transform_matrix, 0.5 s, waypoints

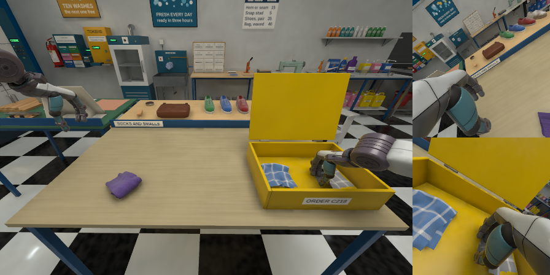R 721 -478 33, 0 0 -100, 98 -19 0, 32, tips 20 30 153, 33 83 154, 9 82 154. L 798 520 254, 0 0 -100, -100 0 0, 60, tips 21 -18 153, 34 -98 155, 9 -98 155. Base. Head 0 32. Camera 244 1 520, 85 0 -52, 0 -100 0
right matrix: 0.188 0.982 0.003 0.721 0.982 -0.188 0.001 -0.478 0.001 0.003 -1.000 0.033; gripper: 0.032; thumb: 0.020 0.030 0.153; index: 0.033 0.083 0.154; middle: 0.009 0.082 0.154
left matrix: -0.003 -1.000 0.003 0.798 -1.000 0.003 0.004 0.520 -0.004 -0.003 -1.000 0.254; gripper: 0.060; thumb: 0.021 -0.018 0.153; index: 0.034 -0.098 0.155; middle: 0.009 -0.098 0.155
base: 0.000 0.000 0.000
head: -0.001 0.550

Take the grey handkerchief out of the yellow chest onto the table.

right matrix: 0.190 0.982 0.008 0.722 0.982 -0.190 -0.001 -0.479 0.000 0.008 -1.000 0.025; gripper: 0.009; thumb: 0.022 0.039 0.153; index: 0.033 0.075 0.154; middle: 0.009 0.073 0.155
left matrix: -0.003 -1.000 0.001 0.799 -1.000 0.003 0.005 0.519 -0.005 -0.001 -1.000 0.253; index: 0.034 -0.099 0.155
head: -0.003 0.550
